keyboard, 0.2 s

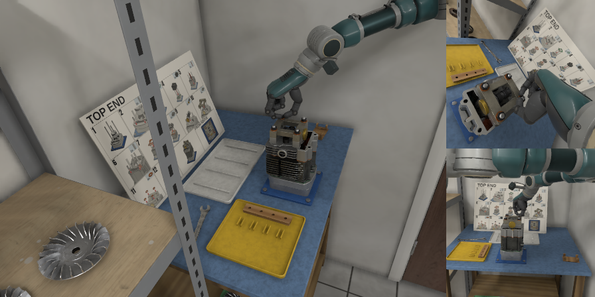R 116 440 761, -4 100 -1, -100 -4 -8, 0, tips 17 34 107, 19 54 108, 6 45 63, -11 43 56, -22 41 51. Base. Camera 1443, -6 57 82, 99 10 0

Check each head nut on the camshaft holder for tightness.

> x1 thumb 0 -4 4 index -1 3 3
